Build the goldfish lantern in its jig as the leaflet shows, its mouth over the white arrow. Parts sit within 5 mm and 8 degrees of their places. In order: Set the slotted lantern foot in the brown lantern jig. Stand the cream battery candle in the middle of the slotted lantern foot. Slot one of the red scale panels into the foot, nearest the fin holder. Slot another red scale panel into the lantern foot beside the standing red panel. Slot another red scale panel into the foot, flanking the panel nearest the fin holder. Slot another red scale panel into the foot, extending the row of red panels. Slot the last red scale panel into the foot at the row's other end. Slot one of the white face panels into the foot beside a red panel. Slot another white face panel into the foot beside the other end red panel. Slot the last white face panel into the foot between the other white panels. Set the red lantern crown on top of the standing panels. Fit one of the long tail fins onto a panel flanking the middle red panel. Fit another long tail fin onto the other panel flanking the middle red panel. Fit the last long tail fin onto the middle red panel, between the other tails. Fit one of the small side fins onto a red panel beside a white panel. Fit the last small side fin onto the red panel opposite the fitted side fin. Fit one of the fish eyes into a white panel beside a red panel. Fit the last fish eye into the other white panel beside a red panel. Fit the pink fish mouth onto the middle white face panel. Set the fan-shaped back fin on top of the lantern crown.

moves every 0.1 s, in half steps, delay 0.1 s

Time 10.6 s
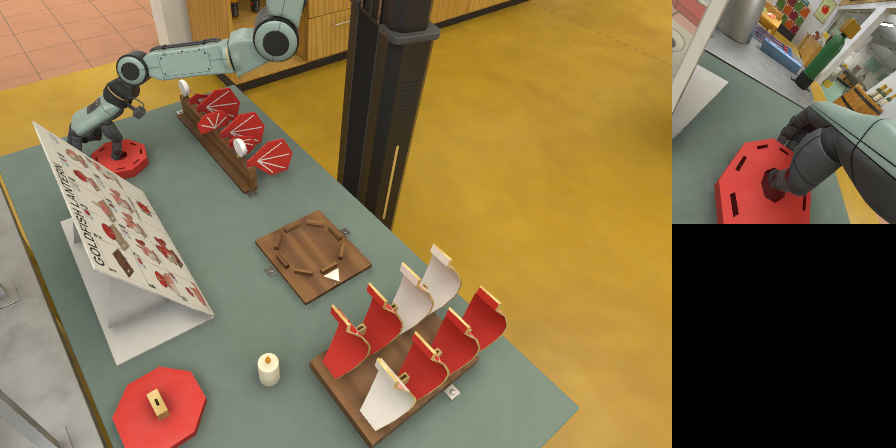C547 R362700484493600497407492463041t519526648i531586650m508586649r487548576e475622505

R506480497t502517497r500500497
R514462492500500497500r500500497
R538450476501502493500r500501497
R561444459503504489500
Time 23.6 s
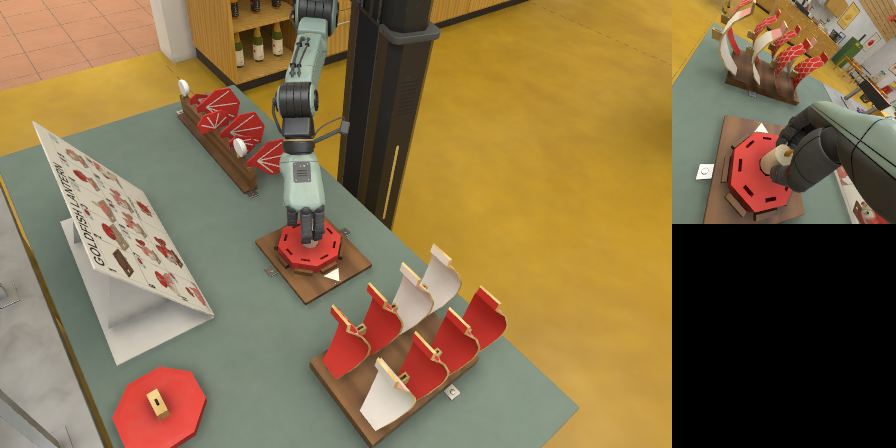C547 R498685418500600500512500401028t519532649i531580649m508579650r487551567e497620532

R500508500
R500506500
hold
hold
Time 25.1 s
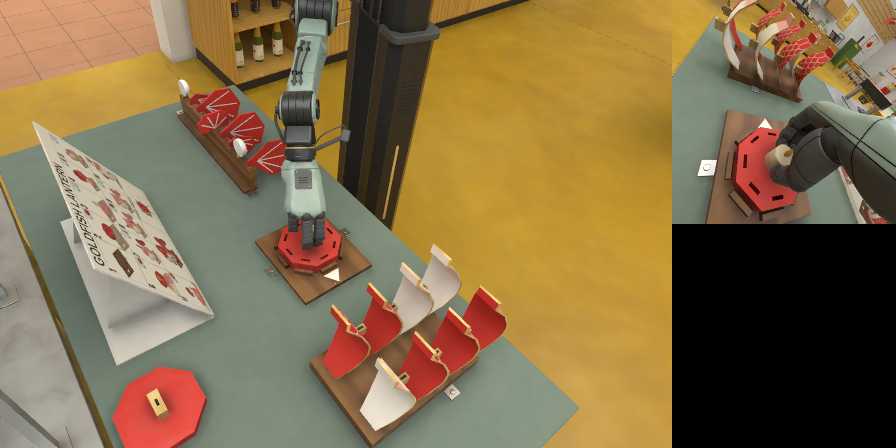C547 R498690418499600499512500401028t519532649i531580649m508579650r487551567e496620533

R500500500t500511498i499495499m500494498
Rt500504499i500498499m500498499
Rt500499500i500501500m500501500
R500502500
Ri500501500m500501500
Rt500499500i500501500m500501500
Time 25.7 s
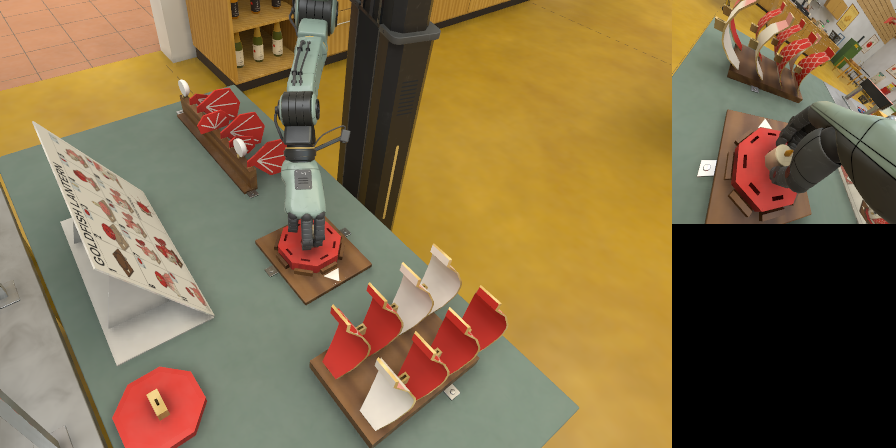C547 R498690418499600499512500401032t519530649i531582649m508581650r487551567e496620533

Rt500497500i500503500m500503500
Rt500493500i500507501m500508500r500499503
Rt500494500r500497507
Rt500497500r500497508
Rr500499507
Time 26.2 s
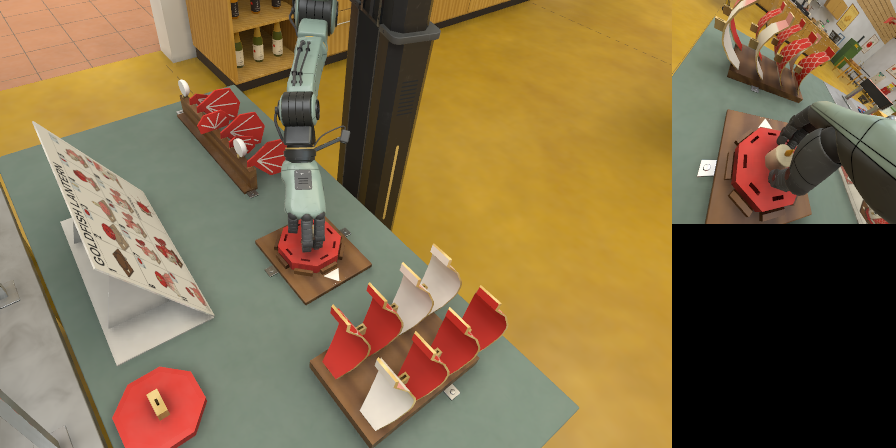C547 R498690418499600499512500401045t519523649i531588650m508588650r487549573e496620533

R500486500r500500505
R500466500
R503452500r500500502
R506446497t500501500i500498500m500499500
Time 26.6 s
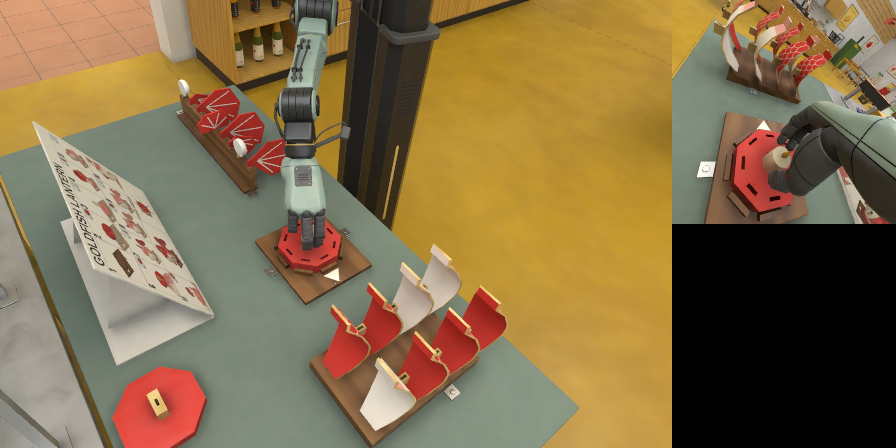C547 R498687418499600499512499401046t519523649i531589650m508589650r487548579e496620533

R521442482501504499500t500504500i500495500m500496500
R545440461501510496500t500508500i500492500m500493500
R564440448501516493500t500510500i500490500m500490500
R571440441501518493500t500511500i500494500m500490500
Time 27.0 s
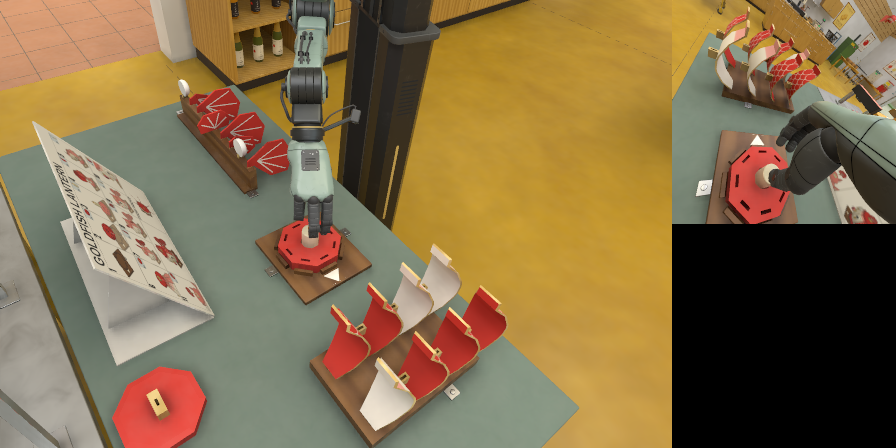C547 R505672413501600500506500400034t519529649i531582650m508583650r487548580e493621526

R572442440501518493500t500504500i500493500m500495500
R572442440500518494500t500504500m500495500
R574444441500520494500t500501499i499498499m500498499
R575446440499522496500t501507498i499496498m500496498r500500499
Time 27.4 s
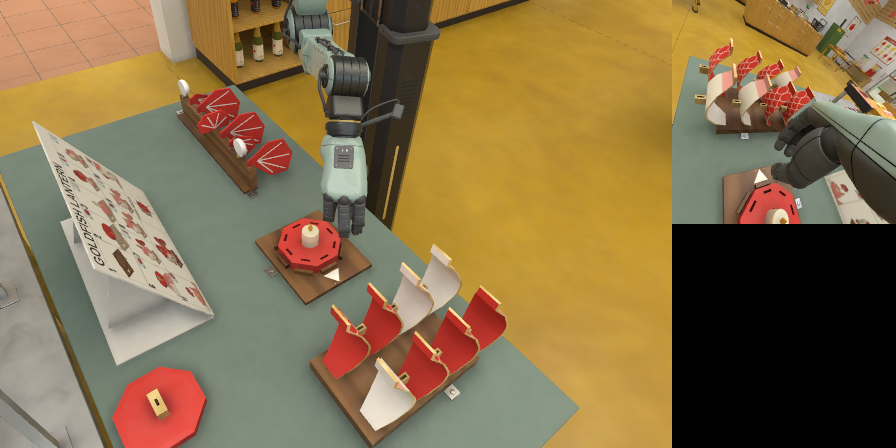C547 R522660399505600500492500400018t519537649i531574650m508574650r487548580e494623508

R577450438497526497500t500502500i500499500m500499500r500500501
R578452440496532499500t500503500i500498500m500499500r500500499
R578456440496538501500t500506498i500496499m500497499r500500497
R575460442497544503500t500499500i500501500m500501500r500500501
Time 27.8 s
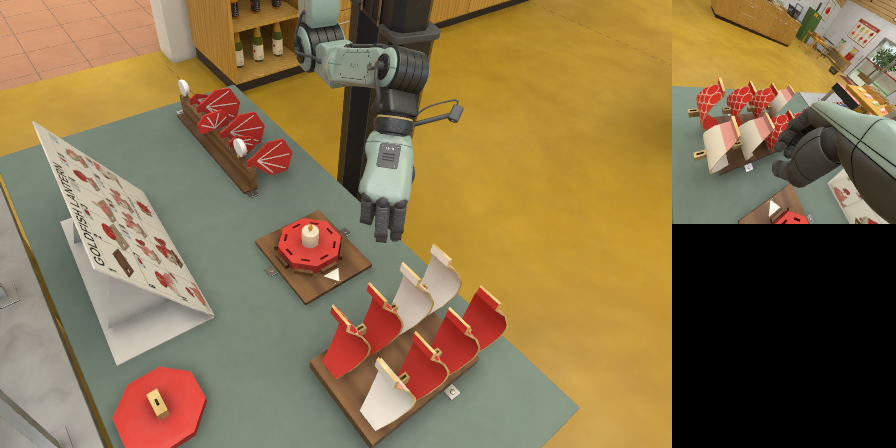C547 R537650387506600497473498404013t520540648i531572650m508573649r487548580e501622493

R574462444497544503500r500500502
R572462445499542501500m500502501r500500502
R572466445499542499500t500498501
R572474445496538496500
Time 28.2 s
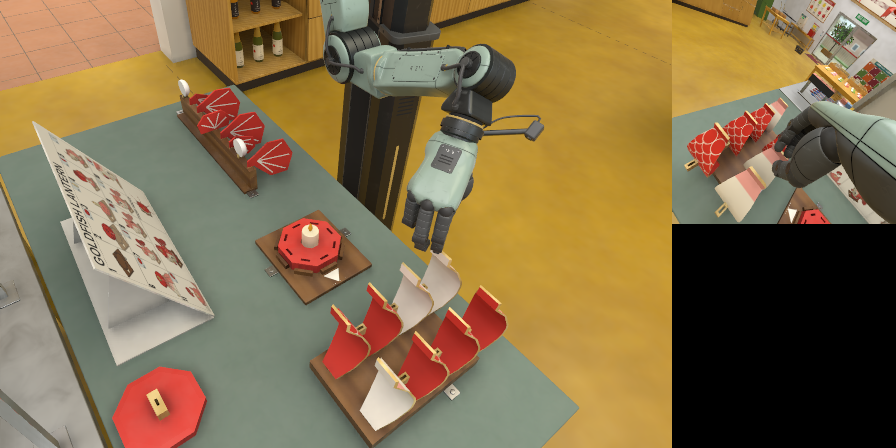C547 R553642375503600493443496418014t520540648i531573650m508573649r487548580e519614472

R574486447494534494500
R567508451490526493500
R558530457486518491500
R536538471489510494500
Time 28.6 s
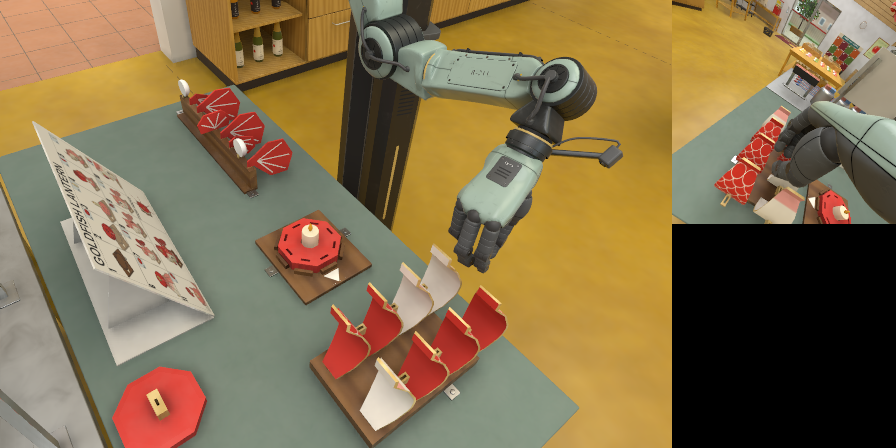C547 R569639363504599488423495436015t520539649i531573650m508573649r487548580e534602458

R513534487
R501522499
R499510501
hold
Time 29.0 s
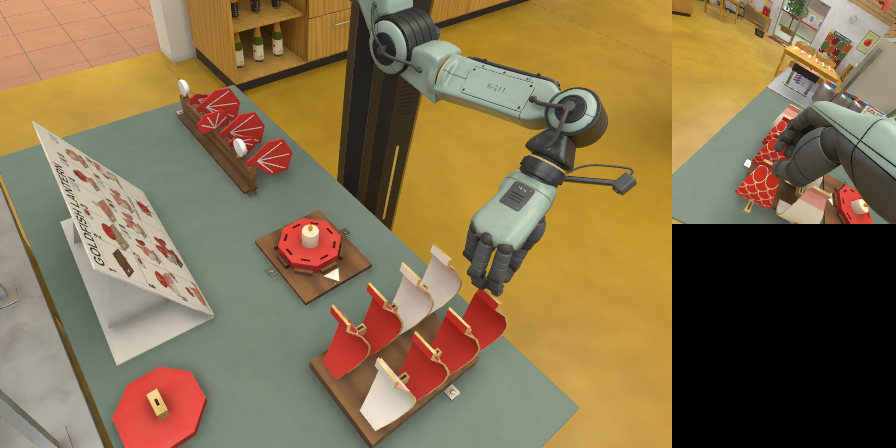C547 R574646358505598483420494440015t520539649i531573650m508573649r487548580e538599455

R500502500
hold
hold
hold
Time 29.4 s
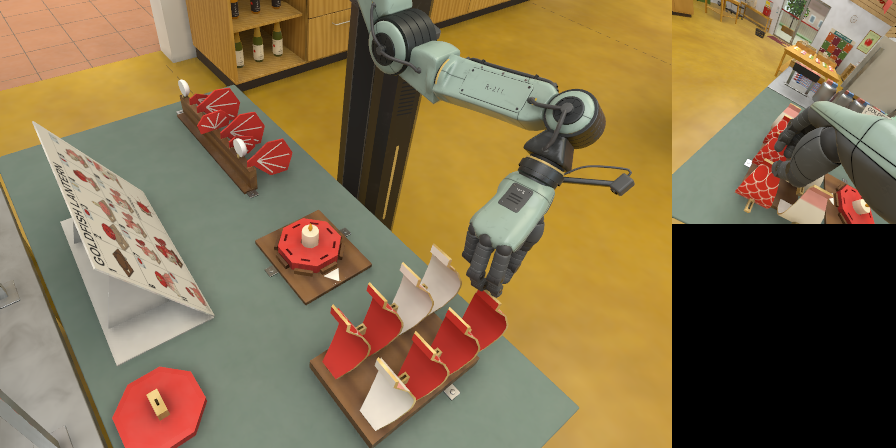C547 R574647358506598483420494440015t520539649i531573650m508573649r487548580e537599456

hold
R497514500
R496530499500500497500
R496538499
R497536497t500502500i500499500m500499500
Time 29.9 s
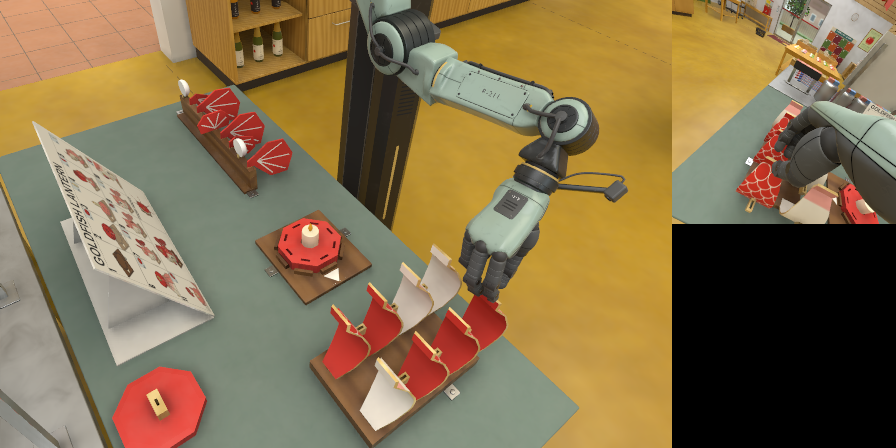C547 R573651358507598483420495440015t520539649i531573650m508573649r487548580e537599456

R499526499t500505500i500496500m500496500
R500514500t500505500m500496500
R497508500501500499500t500505500i500496500m500496500
R494506497503500497500t500504500i500496500m500495500
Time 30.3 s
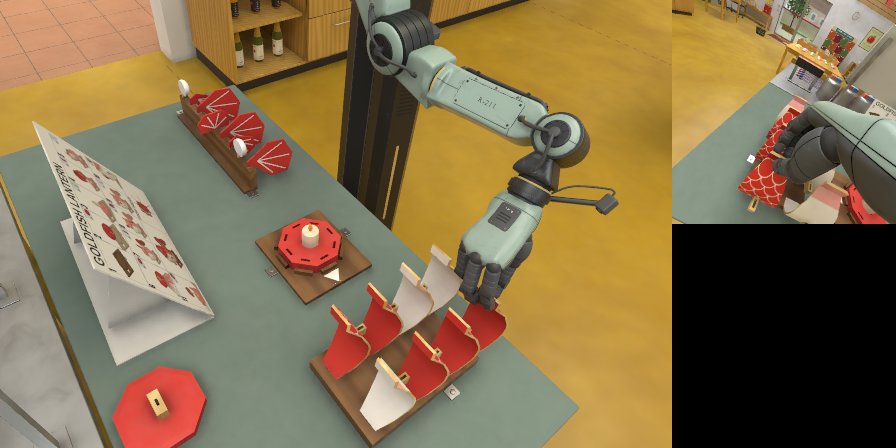C547 R573656358507598484420496440006t520544649i531569650m508569650r487548580e536599456

R493504496503500497500t500504500i500496500
R493502496503500497500t499500500i500495500m500498500
Rt500504499i500499500
Rt501509497i499498499m500497499r500500497
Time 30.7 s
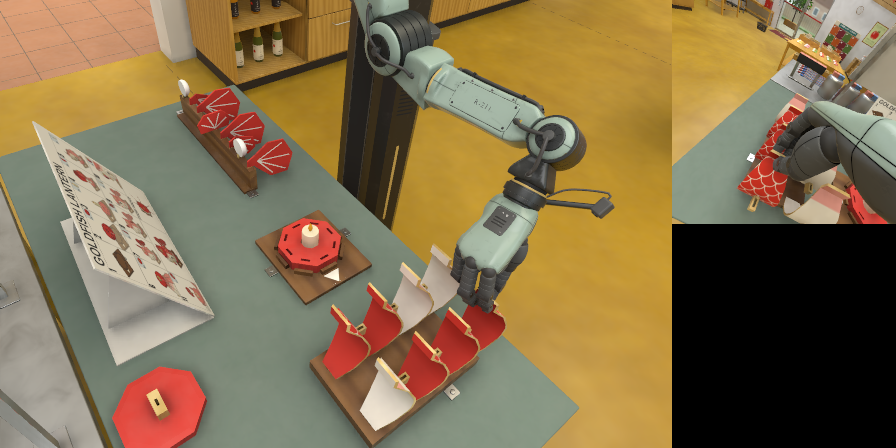C547 R572657357509599485420498440002t519544649i531565650m508567650r487548580e536599455

R500500500t501513496i499497498m499495498r500500496
Rt501512496i499496498m499495497
Rt501512496i499494498m499494497r500500496
hold
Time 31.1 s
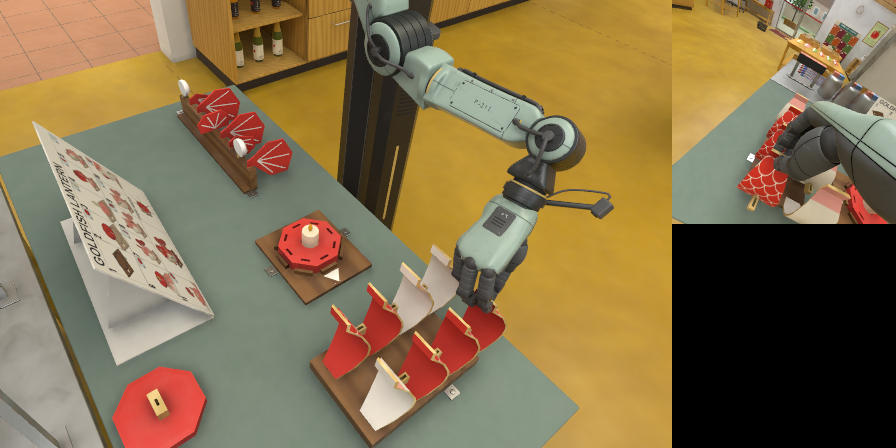C547 R572657357509599486420498440001t520547649i531567650m508566650r487548576e535599455

R500492500r500500497
R500478500r500501497
R500470503
R500468503r500501497
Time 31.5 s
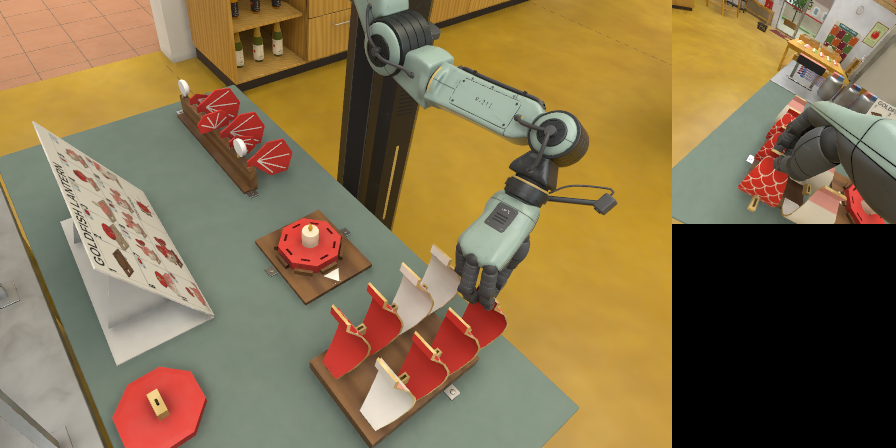C547 R572654357509599485420498440000t520547649i531566650m508566650r487549572e535599455

R506464511500492497500
R514456531501482496500r500501497
R519454551501474496500
R519452560500468494500
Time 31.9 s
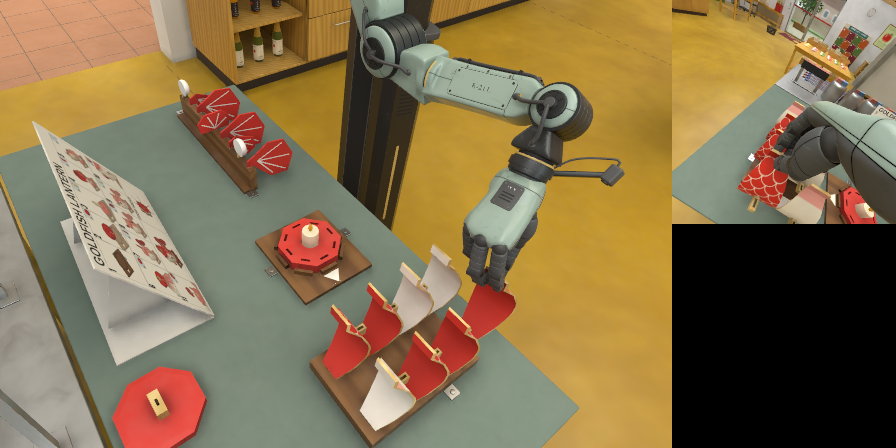C547 R574645362513598487426500433000t520547649i531566650m508566650r487550568e534602458

R517452565501464496500r500501499
R509452569503460497500
R501456572503458497500
R483460573501456499500
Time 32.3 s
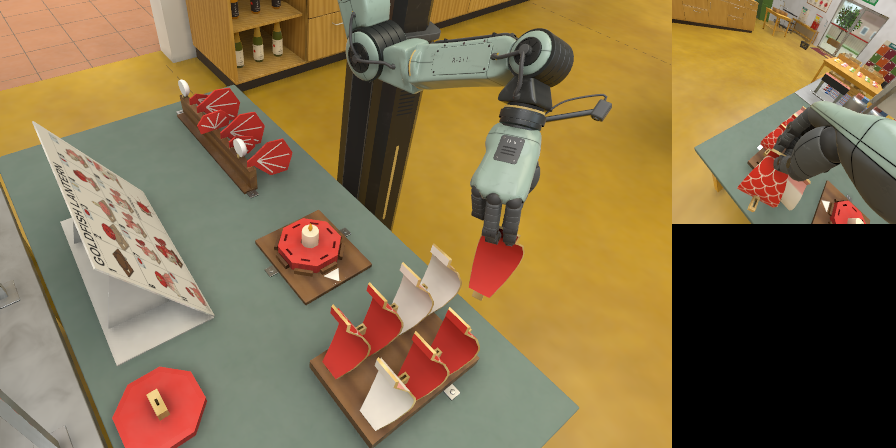C547 R577633379519598492451503413000t520547649i531566650m508566650r487551567e526612471

R461462575500454500500
R440468570500456503500
R425474566500458503500
R418476559500458503500
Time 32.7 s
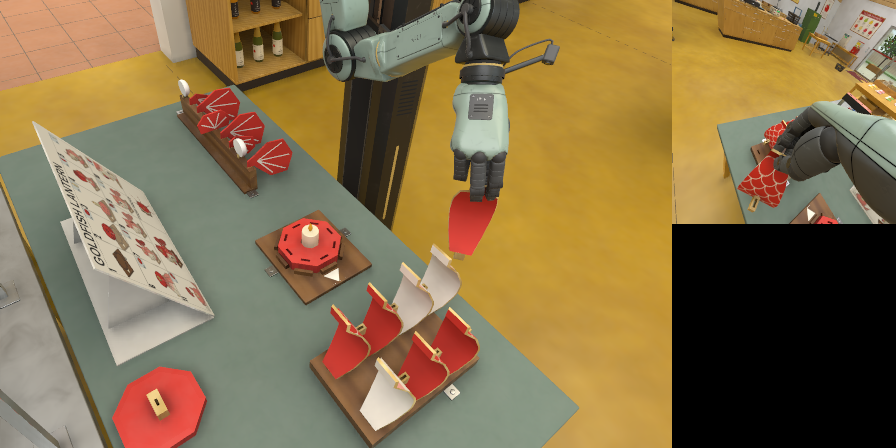C547 R568626393519598497479501402000t520547649i531566650m508566650r487551567e516617480

R415476556499458504500
R418476556501458504500
R422476558506456506500
R419488555506458503500
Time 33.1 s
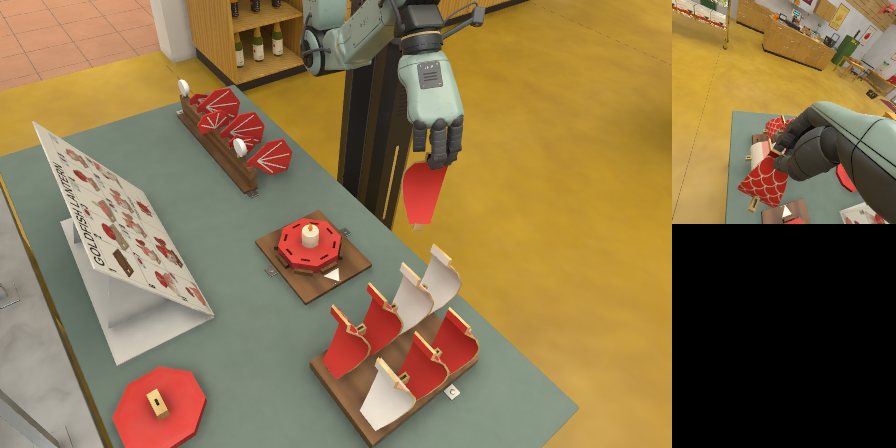C547 R550621406517599502511500401000t519547649i531566650m508566650r487551567e504622490

R413506552504464501500
R412520548503472500500
R412530542501476501500
R416534538500480500500
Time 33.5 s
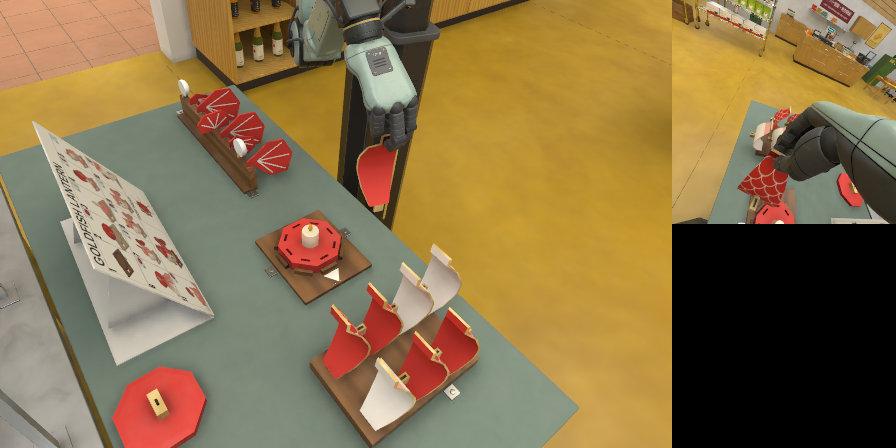C547 R528623418515599508538502407000t519547649i531566650m508566650r487551567e495623504

R421536533500484500500
R423538531500488500500
R423538528500488500500
R423538528499488499500
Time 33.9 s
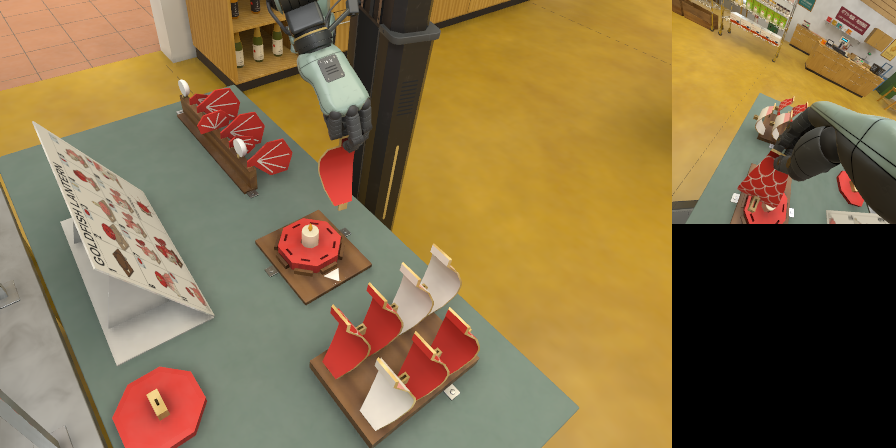C547 R513630424515599508547500412000t519547649i531566650m508566650r487551567e495623513

R423540528499488499500
R423542528499488501500
R423542525499488501500
R428544524499488499500
